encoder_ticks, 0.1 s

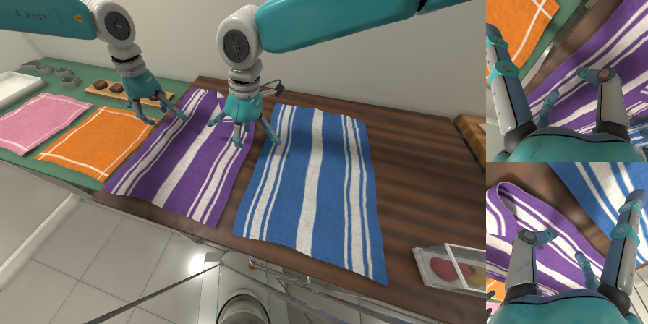R joints 68 9 -89 60 76 -67 -92, 445 -5 899, -1 1 -100, -94 34 1, 42, tips 0 -28 123, 92 0 112, 0 28 123, -95 0 109. L joints 59 32 -75 56 -103 67 16, 534 247 895, -1 -1 -100, 94 -33 -1, 42, tips 0 28 123, 96 0 109, 0 -28 123, -96 0 109. Torso joints 631. Base. Head -1 56. Camera 148 -1 1213, 56 -1 -83, -1 -100 0
2824,2145,1040,2731,2914,1283,997,42,0,-28,123,92,0,112,0,28,123,-95,0,109,2717,2416,1189,2681,875,2814,2227,42,0,28,123,96,0,109,0,-28,123,-96,0,109,631,0,0,2048,2041,2683

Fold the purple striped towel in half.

2791,2114,1026,2672,2893,1315,971,43,0,-28,123,96,0,108,0,28,124,-97,0,108,2695,2377,1182,2613,869,2778,2197,42,0,28,123,97,0,108,0,-27,124,-97,0,108,631,0,0,2048,2040,2683
